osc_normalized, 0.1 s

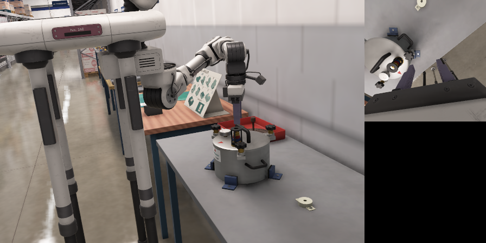R 462 -186 306, 0 0 -100, -51 -86 0, 56. Base. Camera -26 -1242 660, 25 92 -29, 95 -29 -9

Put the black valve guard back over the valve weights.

done
